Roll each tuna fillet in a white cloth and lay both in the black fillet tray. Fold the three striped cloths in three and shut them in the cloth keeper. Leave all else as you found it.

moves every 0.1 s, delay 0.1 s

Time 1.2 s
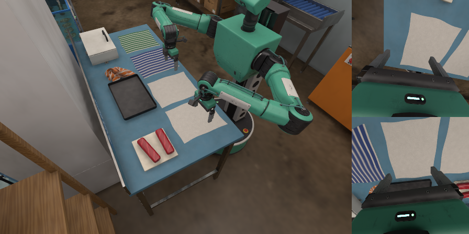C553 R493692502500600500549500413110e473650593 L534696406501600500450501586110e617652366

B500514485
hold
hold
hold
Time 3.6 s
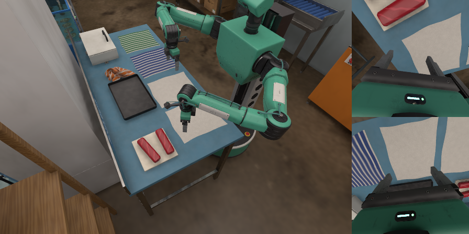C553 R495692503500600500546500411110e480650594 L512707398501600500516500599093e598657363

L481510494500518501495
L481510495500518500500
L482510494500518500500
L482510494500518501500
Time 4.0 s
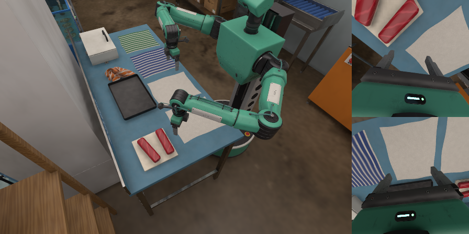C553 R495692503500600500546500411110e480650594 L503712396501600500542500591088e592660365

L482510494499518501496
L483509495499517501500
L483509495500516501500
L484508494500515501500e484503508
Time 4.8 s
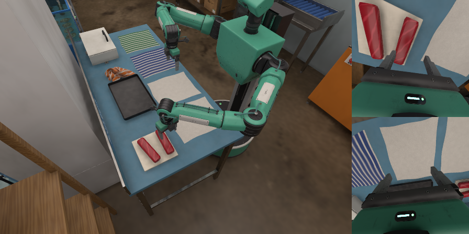C553 R495692503500600500546500411110e480650594 L488721391501600500580499561079e580664371

L491505497499509500495
L493504498500508500500
L494503498500506501500
L496502499500504501500
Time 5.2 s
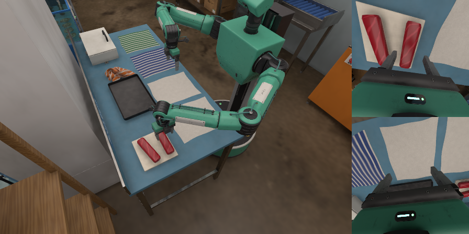C553 R495692503500600500546500411110e480649594 L484723389500600500587500549074e577665373

L498500500500503500500
L500499500
L501499500500500500497
L501499500500500500497
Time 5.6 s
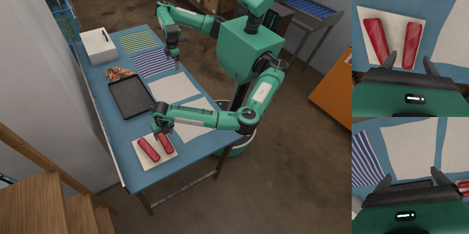C553 R495692503500600500546500411110e480649594 L483723389500600500589500546074e575666374

hold
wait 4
L502498501
hold
hold
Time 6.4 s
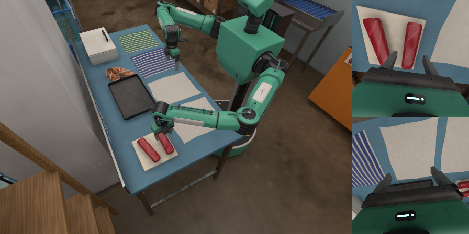C553 R495692503500600500546500411110e480649594 L483723389500600500589500546071e575666374

L502499500
hold
hold
L501503501
L501508501500500500497
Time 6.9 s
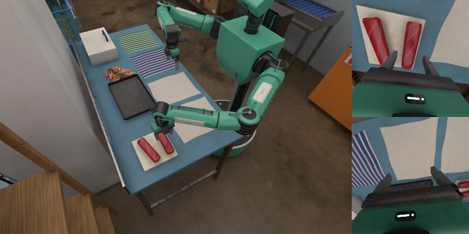C553 R495692503500600500546500411110e480649594 L483723389500600500589500546071e576666374

L500513500
L500516500
L501519500
L501519500
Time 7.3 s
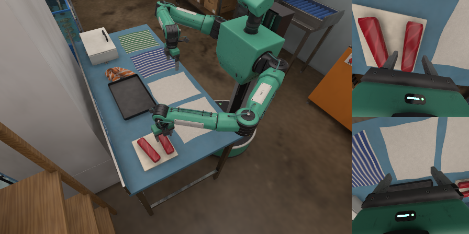C553 R495692503500600500546500411110e480649594 L483729389500600500589500546068e575669374

L501518500e498507502
L501516500500500501496
L501510500
L501507500
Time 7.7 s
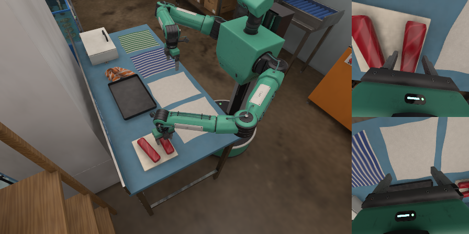C553 R495692503500600500546500411110e481650594 L483737389500600500589500546064e575672374

L501503500
hold
hold
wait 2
L501499500500499500497
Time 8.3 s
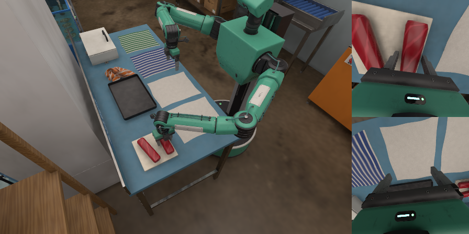C553 R495692503500600500546500411110e481650594 L483739389500600500589500546064e575673374

hold
L501499501500500500497
hold
L501499501500500500497
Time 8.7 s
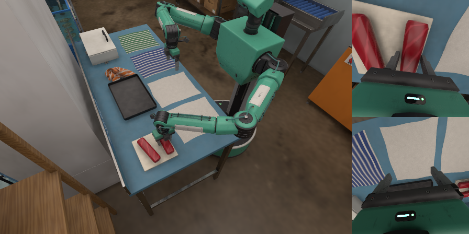C553 R495692503500600500546500411110e481650594 L483739389500600500588500547058e575673374

L501499500
L501499500500500500497
hold
L501499500500500500497
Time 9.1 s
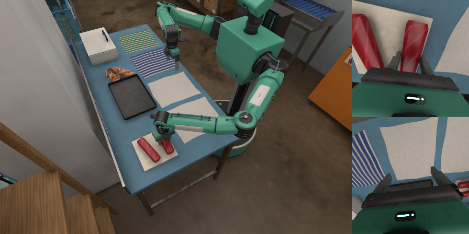C553 R495692503500600500546500411110e481650594 L483739389500600500588500547052e575673374

hold
L501499501500500500497
hold
hold
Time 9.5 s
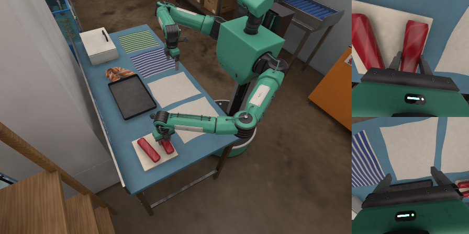C553 R495692503500600500546500411110e481650594 L483739389500600500588500547047e575673374

L501499500500500500497
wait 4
R500500499500502500497 L502496501
R500502497500505500494 L502492501
R500503496500507500500 L502488502
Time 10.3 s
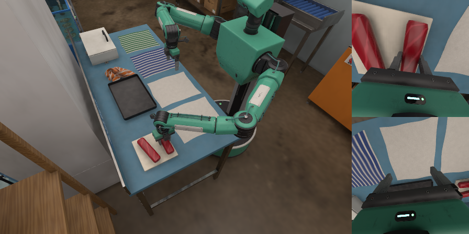C553 R495692503500600500545500410107e480650594 L484739389500600500588500547045e575673374

R499503495500509500497 L503487503
R499503494500510500500 L504486503
R499504493500512501496 L504487504
R498505492500513501500 L506490506
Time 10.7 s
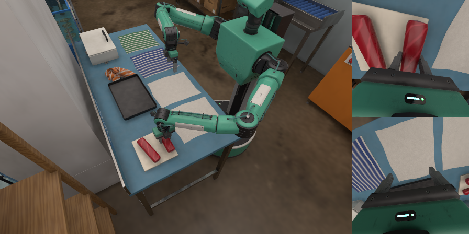C553 R494694500501600500533500406101e480650592 L484734390500600500588500547045e576671373

R497506491500514500500 L509493508
R497506491500515500500e498498490 L513494512
R498506490500516500494 L517495518
R497506490499516500500 L521495523
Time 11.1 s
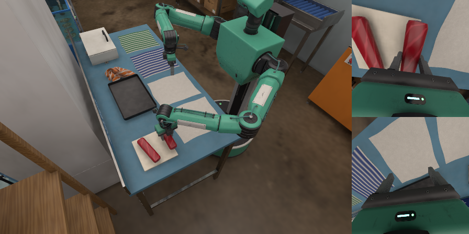C553 R492697497500600500512500401097e479650588 L488731393500600500588500547045e579670372

R497507490499516501497 L524495525e510497494
R497507489500518501500 L525495527e511496494
R497507489500518500497 L526496528e509497495
R497508489500518500500 L526497528
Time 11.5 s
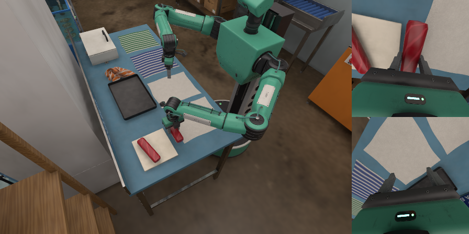C553 R491700492500600500487500401088e478650584 L498730403500600500588500547045e584668368

R496508489500518500497 L525497526
R496508489500518500500 L523498524
R497507489500518500497 L521499522
R497507489500518501500 L520501521
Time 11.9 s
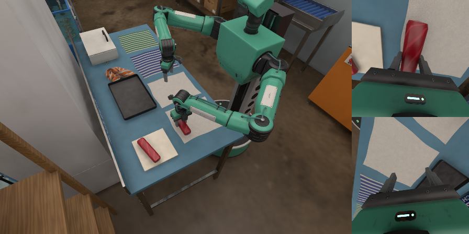C553 R488704487500600500460500408082e477651579 L508729414500600500588500547045e588668366

R497507489499517501496 L520502522
R497507490499517500500 L520504522499501500500
R497506491500516500500 L520505521e500501500
R497506491500515500500 L518506519e501501499
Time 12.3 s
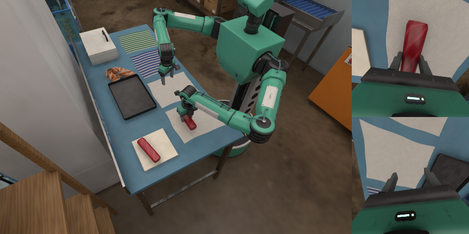C553 R487707482500600500437500422075e476652575 L517731423500600500589500546045e590669366

R498506491500515500494e500499489 L516506515e500503501
R498506492500514500500e500500491 L511506511e500504502
R497504493500512501500 L507506508
R498504494500510501500 L504508505
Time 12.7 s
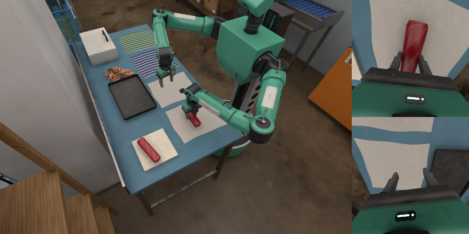C553 R485710478500600500421500438069e476652571 L523734430500600500589501546045e590670366

R498503495499509500494 L503508503
R499503496499508500500 L502508501
R500502497500506500497 L501508501
R500501497500504500500 L501506501
